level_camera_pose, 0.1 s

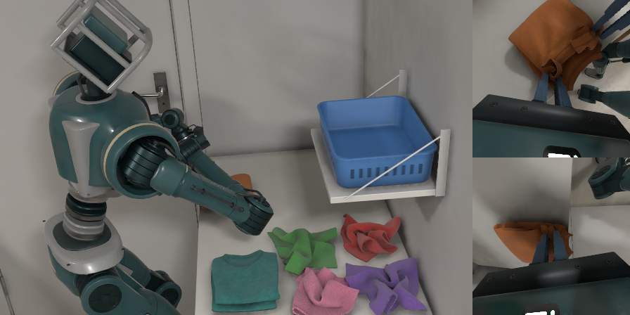R -165 1039 1674, 16 93 32, -97 21 -13, 11. L -176 1042 1815, 45 82 -35, -78 16 -60, 14. Base. Camera 1845, -4 48 88, 100 8 0
R459760669516593532403521487011 L456760704545582465422516440014 B500500500

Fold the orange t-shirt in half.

R458760668516594532403521487020 L455760704545582465422516439020
